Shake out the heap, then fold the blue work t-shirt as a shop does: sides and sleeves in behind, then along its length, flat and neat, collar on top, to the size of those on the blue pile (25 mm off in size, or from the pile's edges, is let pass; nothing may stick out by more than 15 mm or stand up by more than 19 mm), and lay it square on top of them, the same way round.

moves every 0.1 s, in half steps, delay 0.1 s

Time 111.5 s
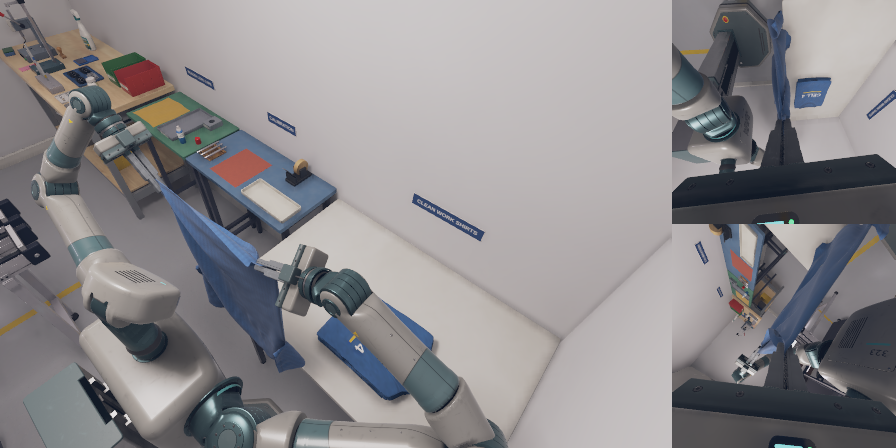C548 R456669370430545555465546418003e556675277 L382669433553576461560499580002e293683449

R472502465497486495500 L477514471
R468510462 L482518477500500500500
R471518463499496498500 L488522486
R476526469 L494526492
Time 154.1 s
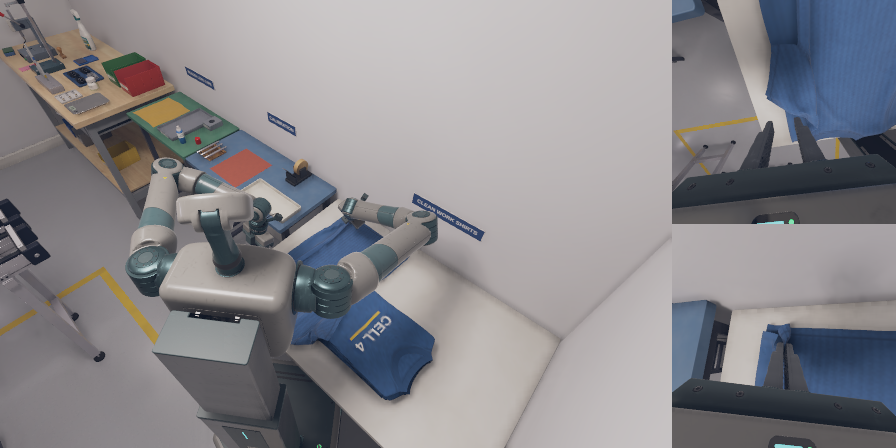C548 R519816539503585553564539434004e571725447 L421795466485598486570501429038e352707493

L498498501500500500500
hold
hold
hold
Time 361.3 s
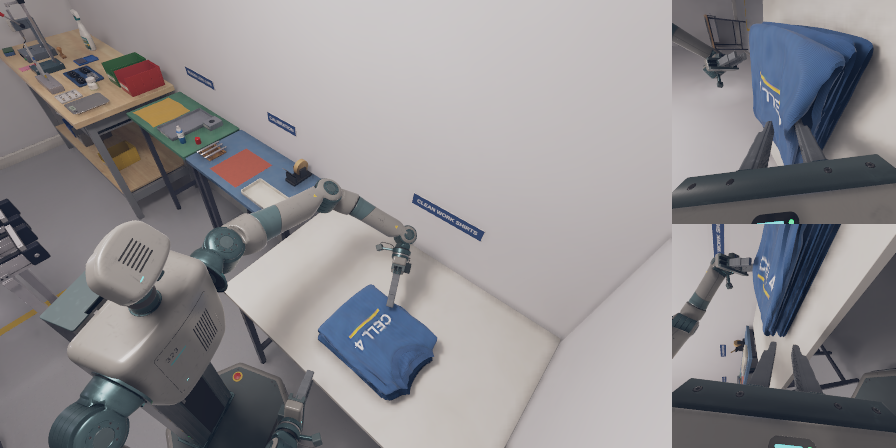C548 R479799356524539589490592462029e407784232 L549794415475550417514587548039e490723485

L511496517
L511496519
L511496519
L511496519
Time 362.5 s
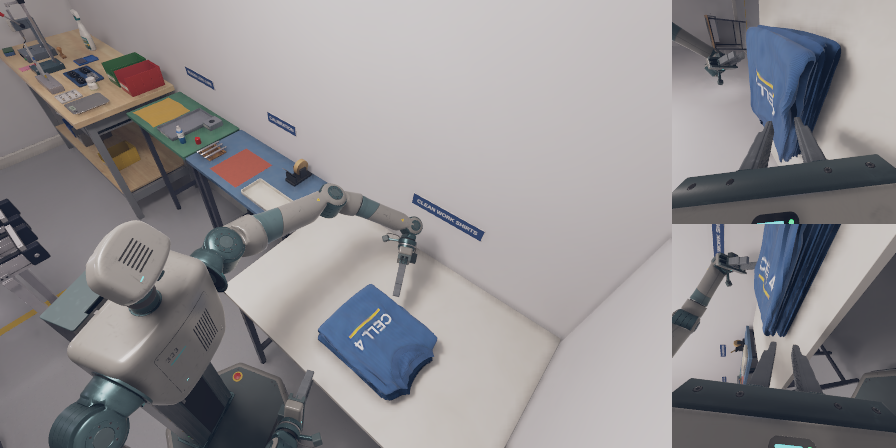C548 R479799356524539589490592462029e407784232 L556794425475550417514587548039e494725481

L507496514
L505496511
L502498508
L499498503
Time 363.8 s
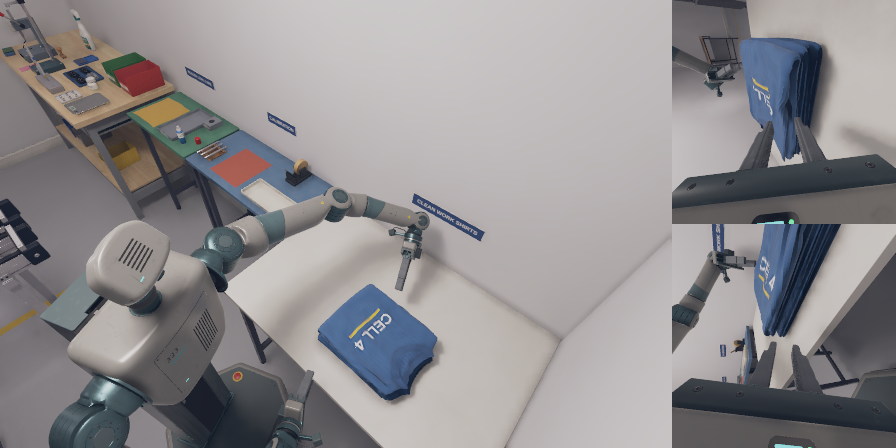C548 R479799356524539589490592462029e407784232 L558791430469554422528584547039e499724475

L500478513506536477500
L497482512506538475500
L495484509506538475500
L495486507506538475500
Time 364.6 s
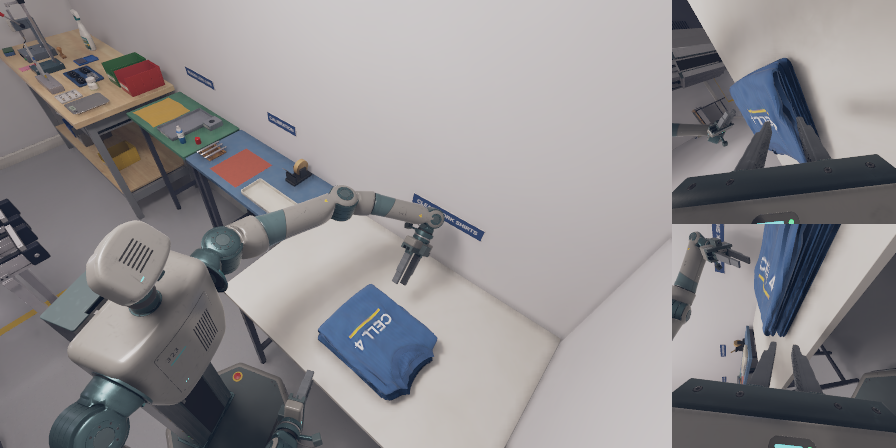C548 R479799356524539589490592462029e407784232 L558786434457570444568566531047e504718471

L484490499506538475504
L485492496506538475500
L483492497506538475500
L482492495506538477500
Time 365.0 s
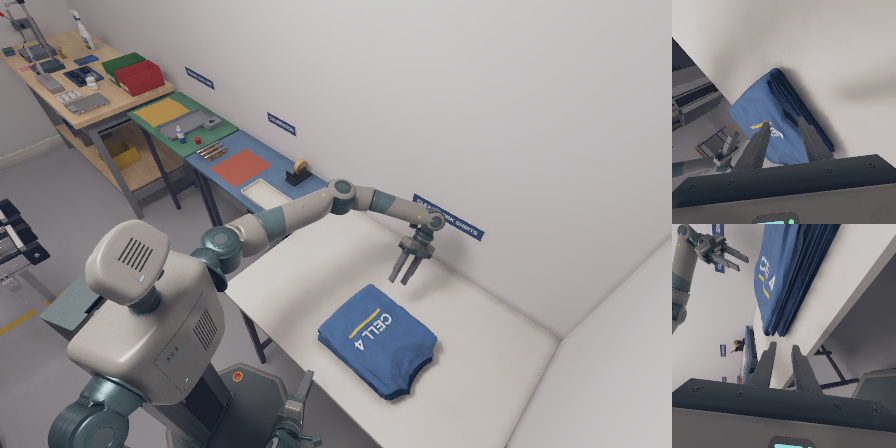C548 R479799356524539589490592462029e407784232 L556785434457579456583554515051e502713474

L482492495506538477505
L481494494506538475500
L480496492506538475500
L479496493506538475500
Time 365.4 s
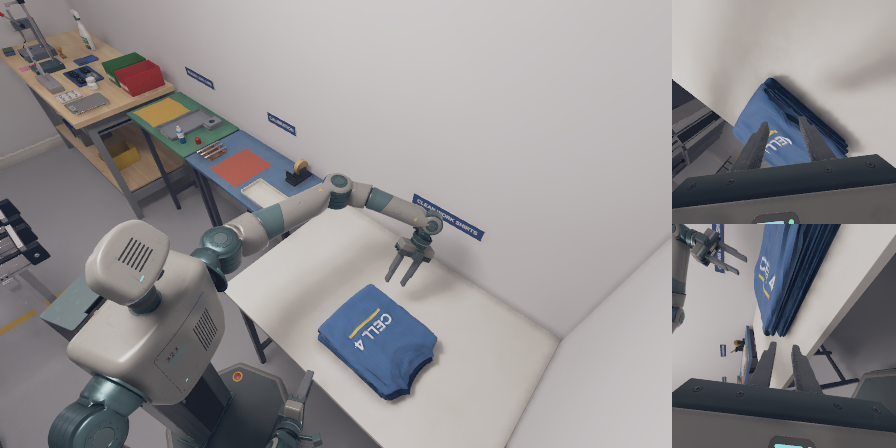C548 R479799356524539589490592462029e407784232 L553784433460586469591541497056e500710478

L479494493506538475504
L479496493506536475500
L480498492506536475500
L480502490506538477500
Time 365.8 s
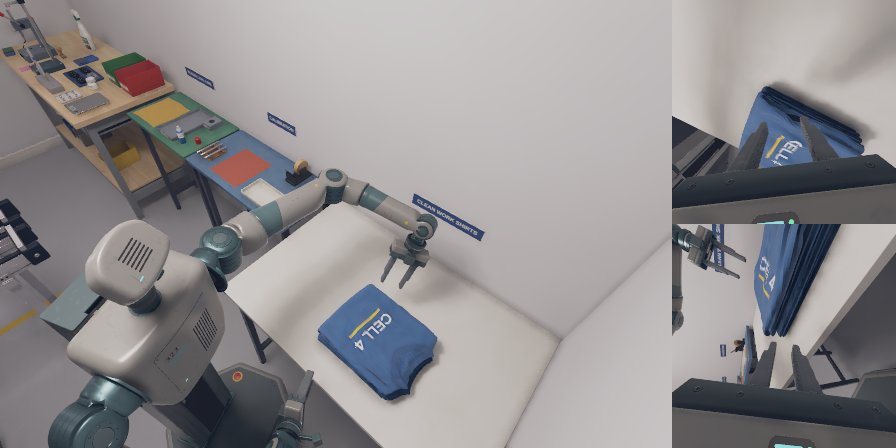C548 R479799356524539589490592462029e407784232 L550784432468593481593527477060e496708482

L480504490506538475503
L477510489506538475500
L474514488506538475500
L471520487506538477500
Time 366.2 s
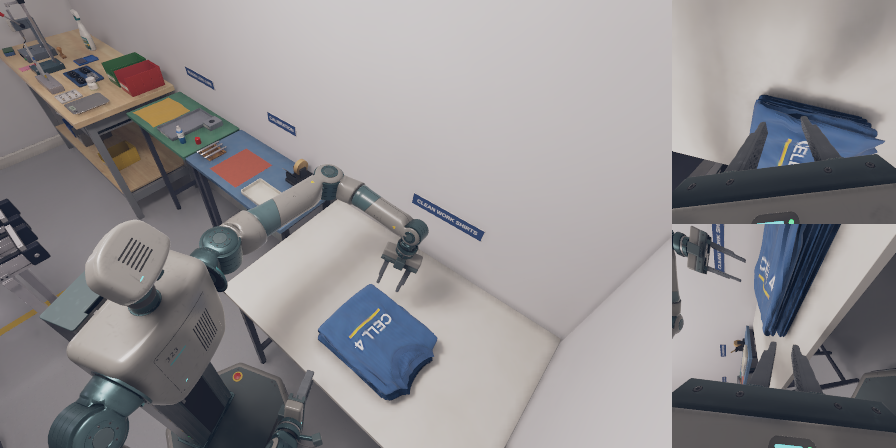C548 R479799356524539589490592462029e407784232 L547785431479597490589515457063e492707486

L471522487506536477503
L473524486505532478500
L476520487504530480500
L479516488504524485500
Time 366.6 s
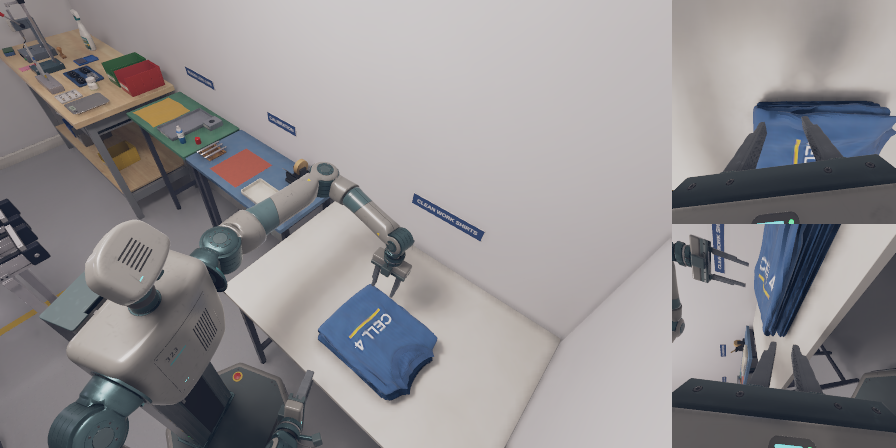C548 R479799356524539589490592462029e407784232 L543789429492600498579505439066e488707489

L482514491503518488500
L488514493
L494516496501506497500
L497518499500502500500
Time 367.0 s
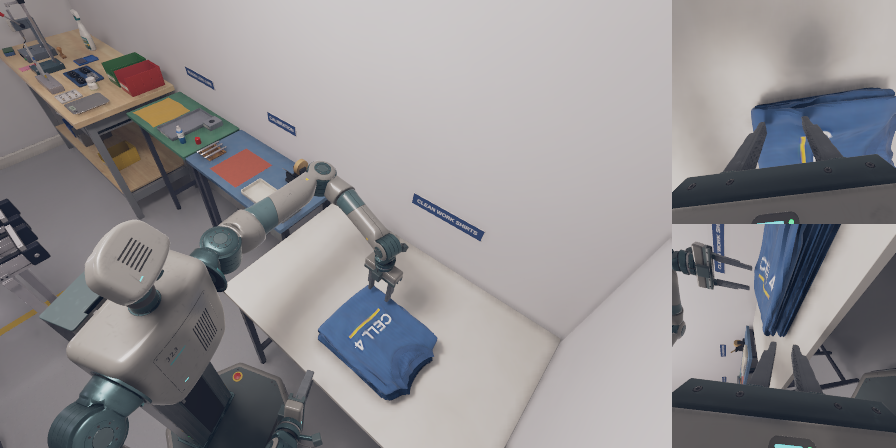C548 R479799356524539589490592462029e407784232 L540793427500600500571500430066e486708491

L497522499
L497522499
L497524499e508500494
L497522499
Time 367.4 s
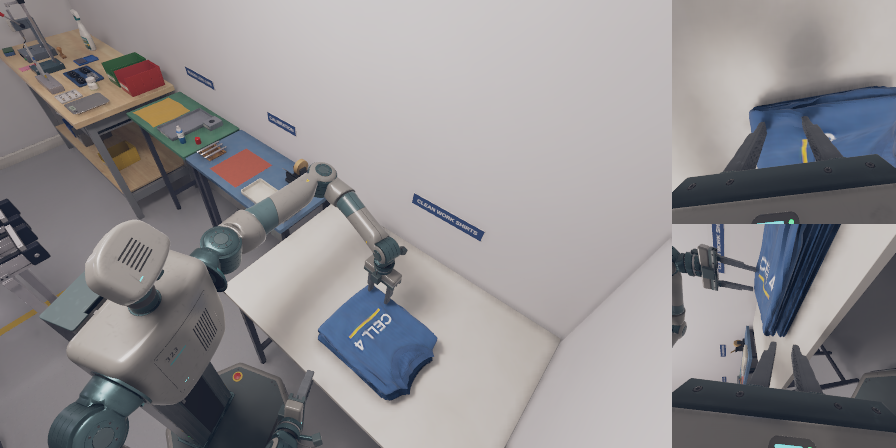C548 R479799356524539589490592462029e407784232 L540796427500600500571500429066e486709490

L497522499
L497520499
L498518501
L501510502
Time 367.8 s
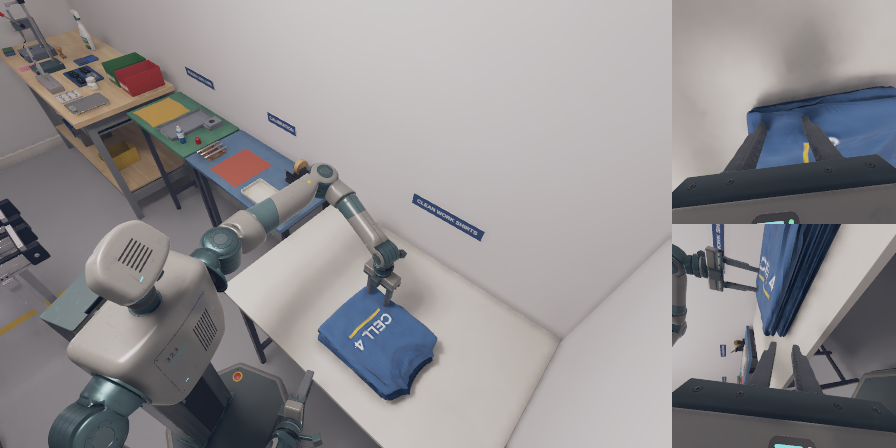C548 R479799356524539589490592462029e407784232 L540801427500600500571500429066e487709490

L504504503
L505500506
L505500506
L504500507
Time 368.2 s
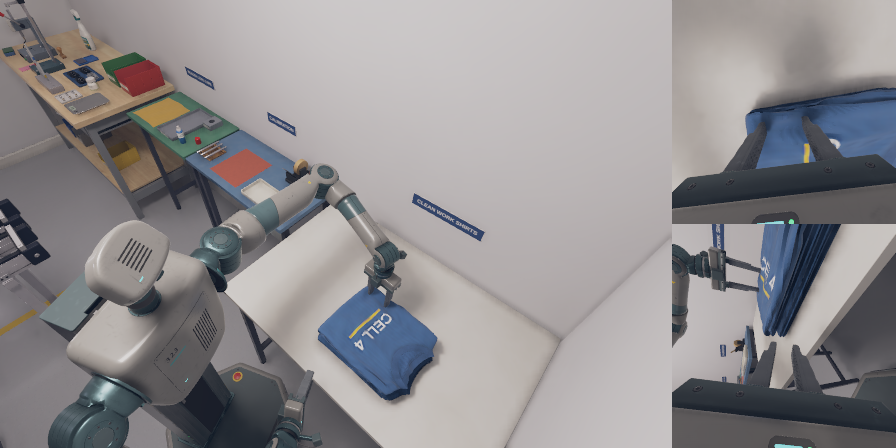C548 R479799356524539589490592462029e407784232 L540802428500600500571500429066e487710490

L503500505
L502500504
L502502504
L501506502
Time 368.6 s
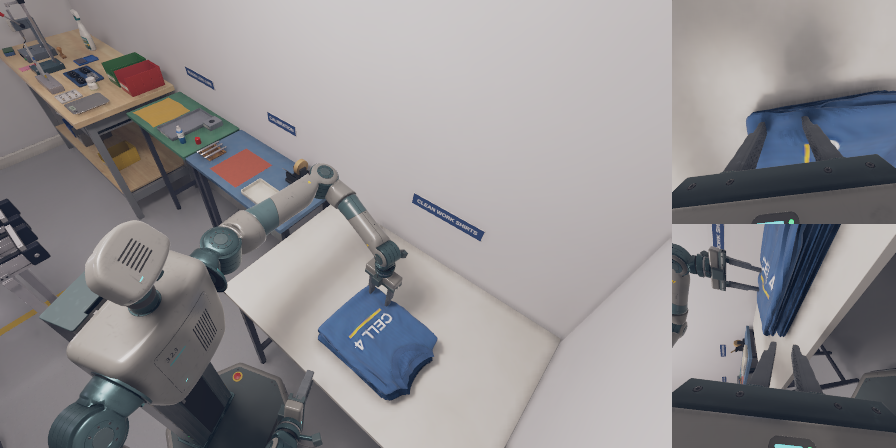C548 R479799356524539589490592462029e407784232 L541802429500600500571500429066e487710490

L499508503
L498506501
hold
hold
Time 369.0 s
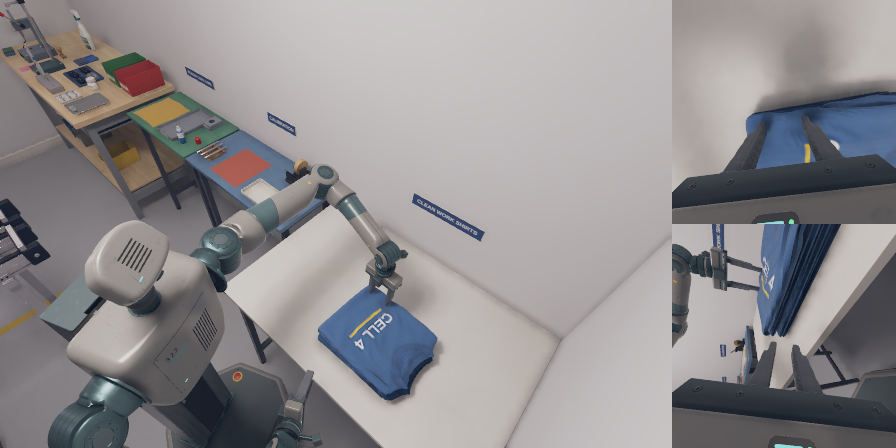C548 R479799356524539589490592462029e407784232 L542803429500600500571500429066e487710490

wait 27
L497484499
L497466499
L501448493
L508440485
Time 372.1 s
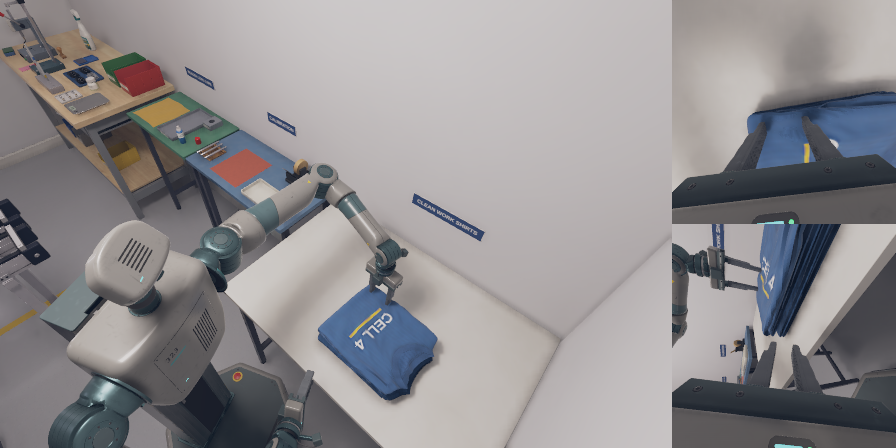C548 R479799356524539589490592462029e408784232 L542800429500600500571500429066e487710490

L520444468
L533456453
L543472443
L549486440
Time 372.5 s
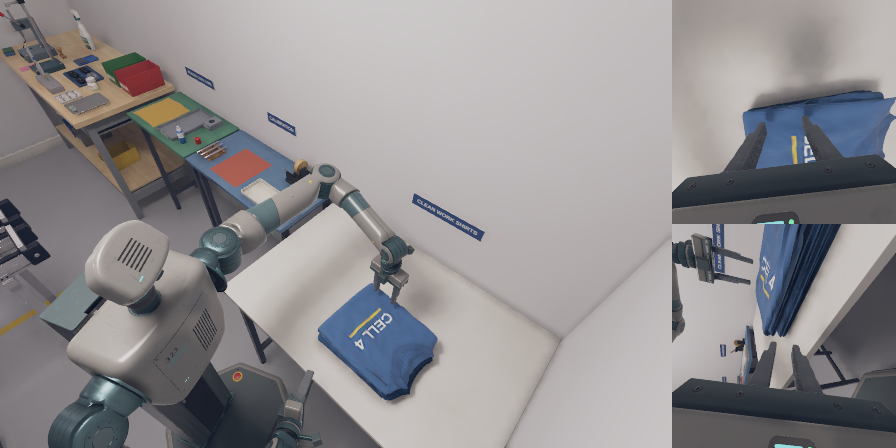C548 R479799356524539589490592462029e407784232 L546792424500600500571500429066e490708488

L551494440
L551496440
L552498439e555500435
L552498439e552500434
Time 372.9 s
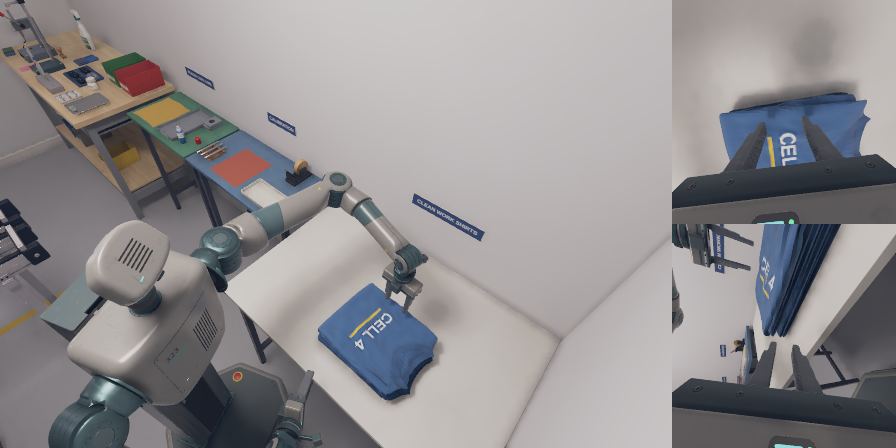C548 R479799356524539589490592462029e407784232 L555791414499600500571500429066e499709478

L550502442
L545508447
L536518456
L528526466
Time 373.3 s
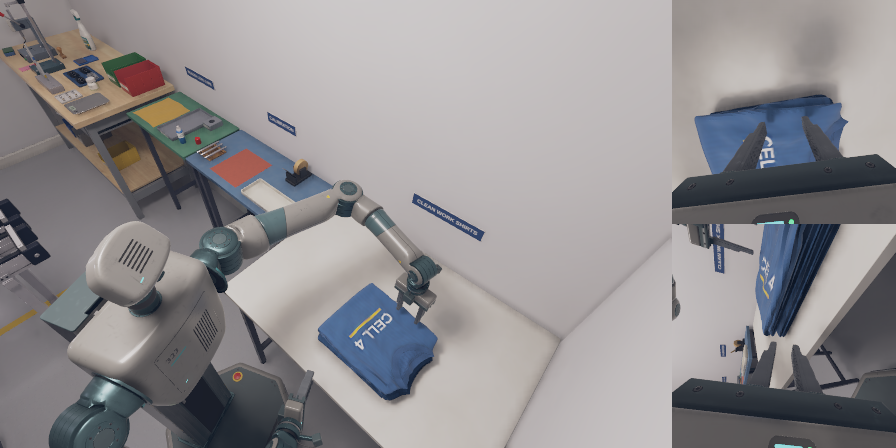C548 R479799356524539589490592462029e408784232 L564792404499600500571501429066e508710468

L516528479
L506528490
L500526496
L497526499
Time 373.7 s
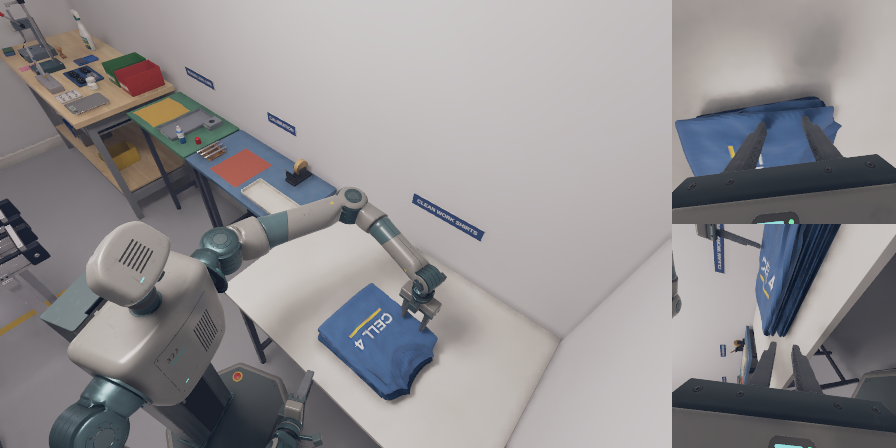C548 R479799356524539589490592462029e408784232 L567797401499600500571500429066e511712462

L497524499
L498522501
L501514502
L502506504
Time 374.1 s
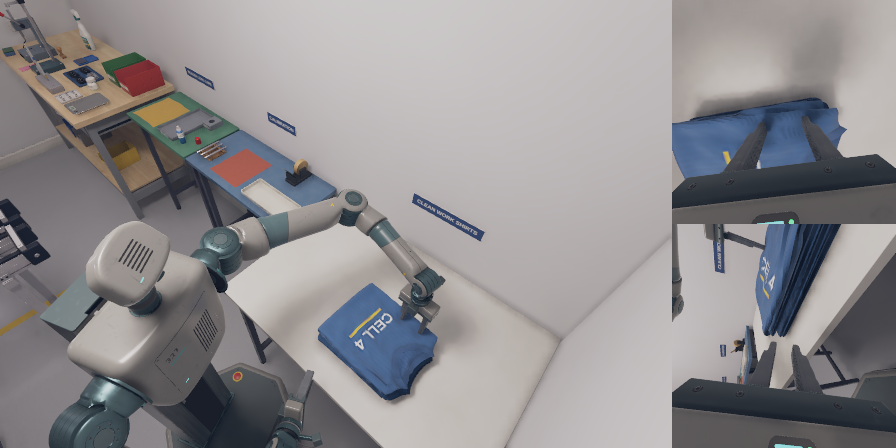C548 R479799356524539589490592462029e408784232 L568802401500600500571500429066e511714462

L504502505
L505500506
L505500506
L504498507
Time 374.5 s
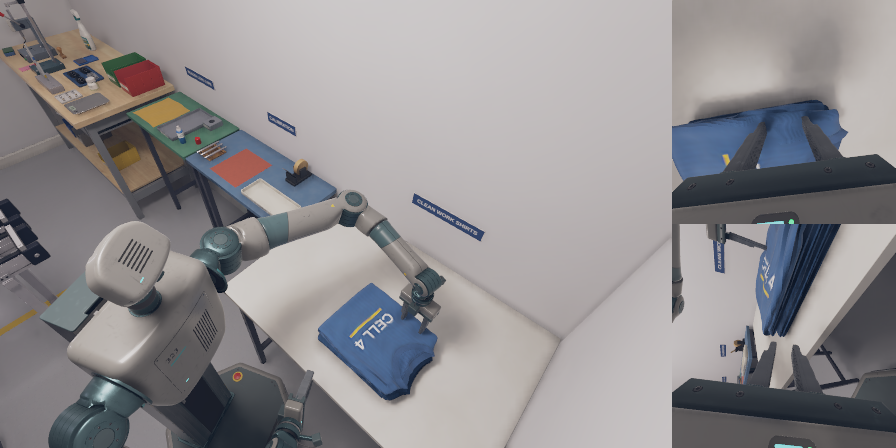C548 R479799356524539589490592462029e408784232 L569802402500600500571500429066e511715461

L503500505
L500502504
L499506503
L498506501
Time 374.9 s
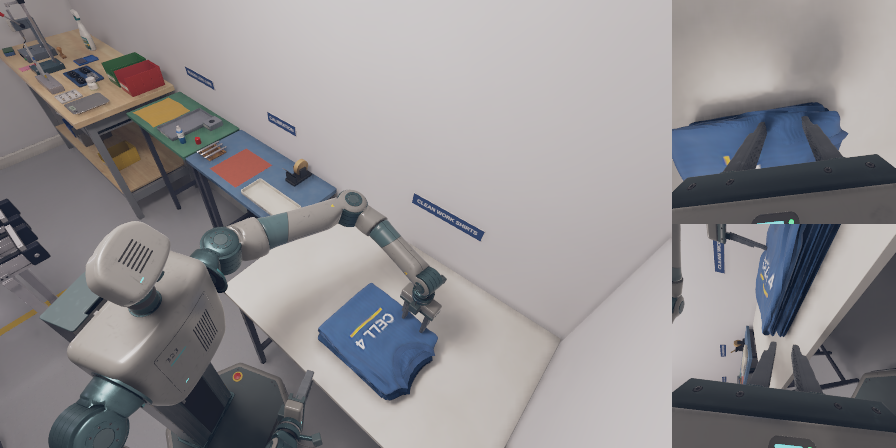C548 R479799356524539589490592462029e408784232 L569803402500600500571500429066e511715462

hold
hold
L500492500
L498478501
L498460501
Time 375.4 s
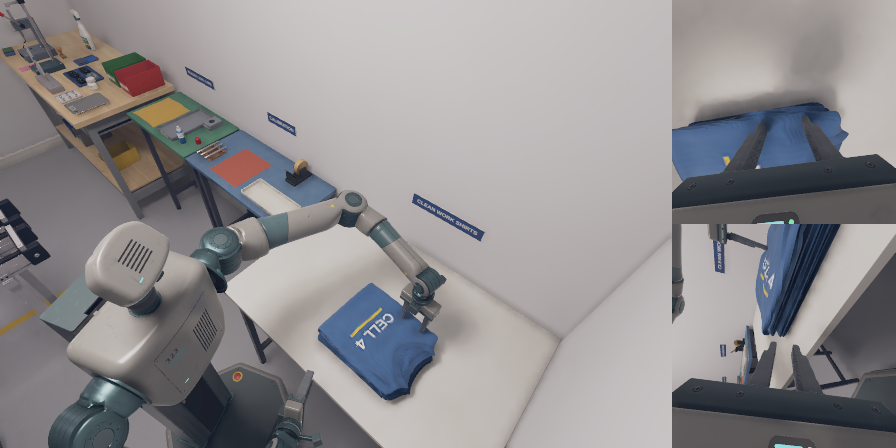C548 R479799356524539589490592462029e408784232 L569803402500600500571500429066e511715461

L499448503
L500440513
L502438526
L501450538498500501500
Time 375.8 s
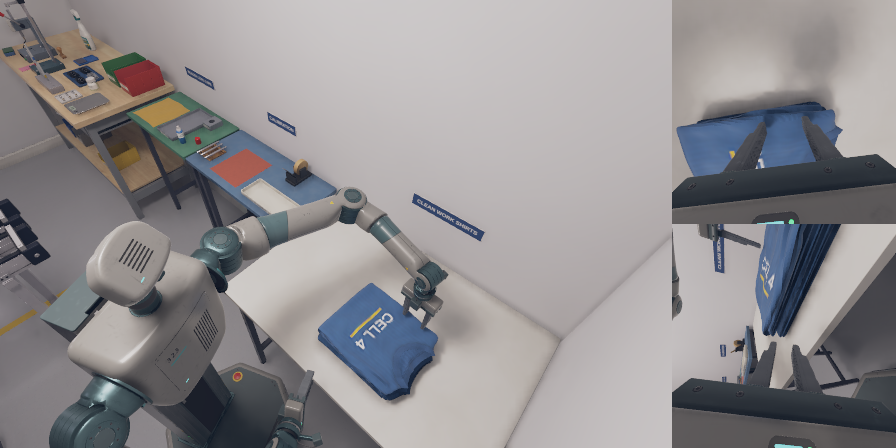C548 R479799356524539589490592462029e408784232 L570796404500600500571500429066e510712463

L501464544495500504500
L499478547493500508500
L494486547490500512500
L491490549486500513500
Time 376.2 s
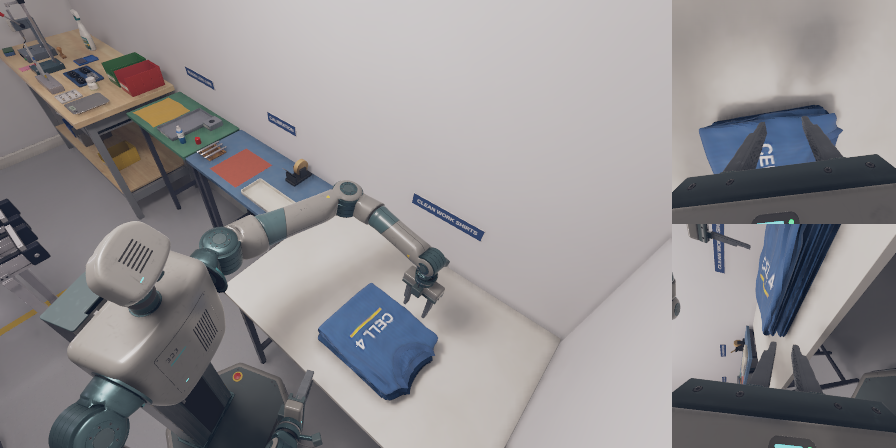C548 R479799356524539589490592462029e408784232 L570789411498600498571500429066e508709468

L487492551486500513500
L487492555486500513500
L485492556486500513500
L484492559486500513500
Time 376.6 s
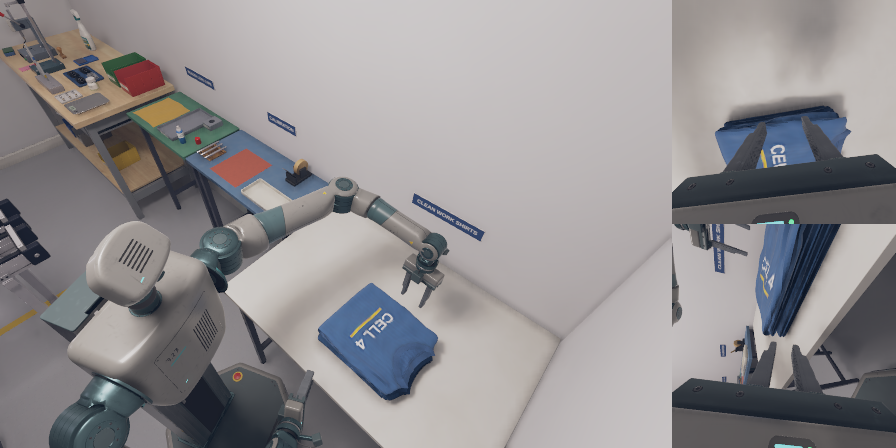C548 R479799356524539589490592462029e408784232 L568788420490599490571500429066e504710473

L481492561487500515500
L478494564487500515500e483496520
L476494565486500513500
L479494557489500510500
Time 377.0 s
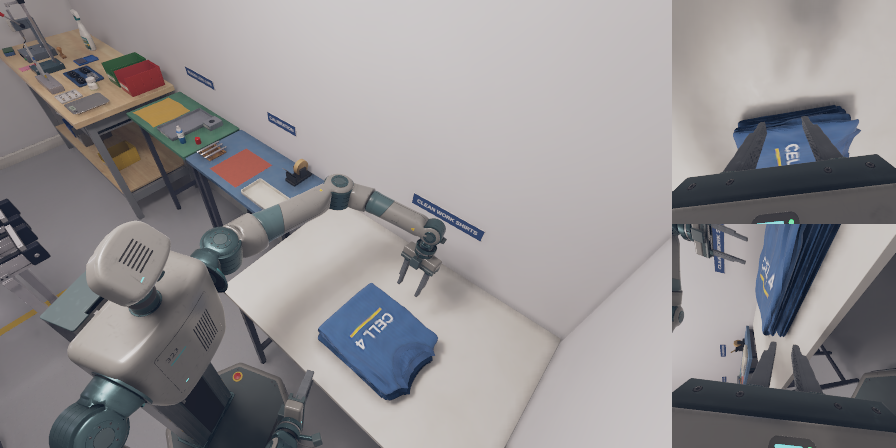C548 R479799356524539589490592462029e408784232 L566787430481597482571500429066e501710477

L483494546491500509500
L488496526
L493498512
hold
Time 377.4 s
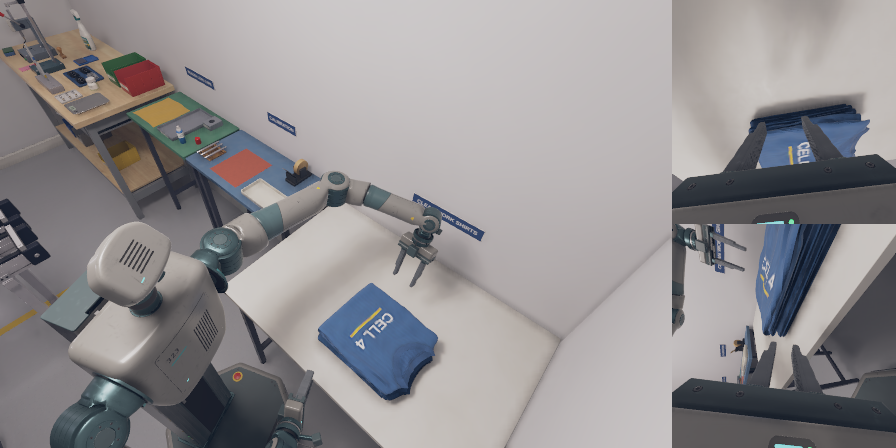C548 R479799356524539589491592462029e408785232 L563787439476594476571500429066e498710480

hold
hold
L495498498500496504500
L494496496499490507500
